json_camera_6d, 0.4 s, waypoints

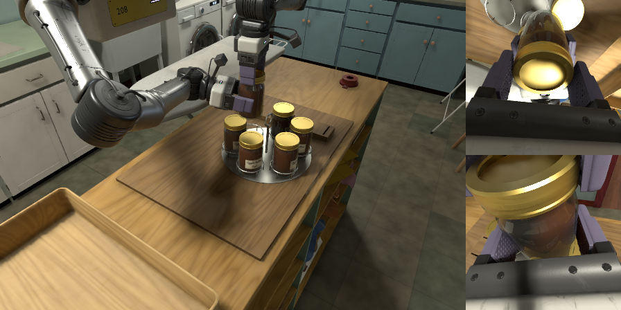R 47 -157 883, 97 23 -1, -16 62 -77, 72. L 52 -213 838, -1 78 63, -36 58 -73, 69. Base. Camera 658, 0 -78 -62
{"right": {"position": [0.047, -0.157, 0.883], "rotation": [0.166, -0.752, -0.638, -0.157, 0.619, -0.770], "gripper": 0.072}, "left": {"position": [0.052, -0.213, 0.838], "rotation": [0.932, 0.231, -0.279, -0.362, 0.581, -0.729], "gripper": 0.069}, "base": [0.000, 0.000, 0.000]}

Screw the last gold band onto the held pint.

{"right": {"position": [0.048, -0.160, 0.882], "rotation": [0.158, -0.757, -0.634, -0.155, 0.615, -0.773], "gripper": 0.060}, "left": {"position": [0.051, -0.211, 0.840], "rotation": [0.300, 0.607, -0.736, -0.954, 0.185, -0.236], "gripper": 0.056}, "base": [0.000, 0.000, 0.000]}
